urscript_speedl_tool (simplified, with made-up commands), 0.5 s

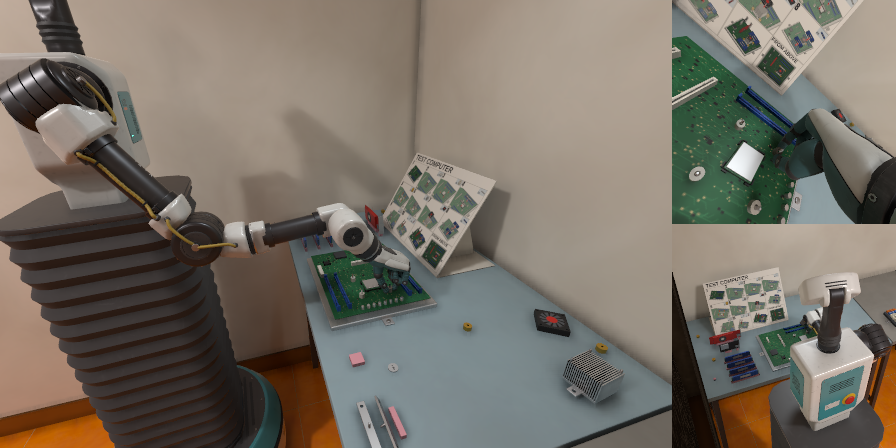R 113 471 649, 4 100 2, 95 -5 32, 1, tips 16 34 124, 16 57 125, 7 44 67, -10 41 60, -22 41 54. Base. Camera 510, -2 41 91, 100 6 0

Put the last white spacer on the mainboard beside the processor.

speedl(in_tool([0.000, -0.002, 0.002, 0.00, 0.00, 0.00]), a=5)
rq_move(255)
set_thumb([0.000, 0.000, 0.000])
set_index([0.000, 0.000, 0.000])
set_middle([0.000, 0.000, 0.000])
set_ring([0.000, 0.000, 0.000])
set_little([0.000, 0.000, 0.000])
set_base([0.000, 0.000, 0.000])
